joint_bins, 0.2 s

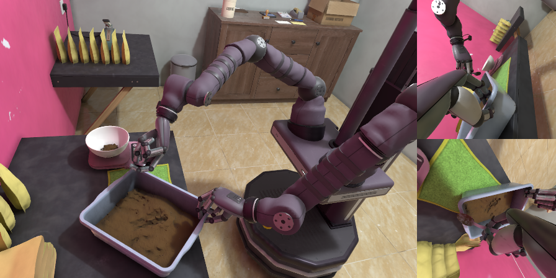R joints -3 59 37 69 -47 30 -130, 841 96 197, 91 31 -28, -41 51 -75, 0, tips 23 70 122, 21 72 142, 4 72 140, -9 30 61, -21 31 56. L joints 17 26 -5 124 -77 -43 -6, 637 254 81, 54 -13 -83, -44 79 -41, 0, tips 15 -33 139, 23 -49 140, 6 -47 140, -9 -37 58, -23 -35 52. Torso joints 286. Camera 824 692 735, -27 -74 -61, -96 25 13

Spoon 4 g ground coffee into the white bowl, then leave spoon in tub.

102 137 111 116 116 138 146 0 128 128 128 128 128 128 128 128 128 128 128 128 128 128 128 128 128 128 128 128 128 128 0 128 128 128 128 128 128 128 128 128 128 128 128 128 128 128 128
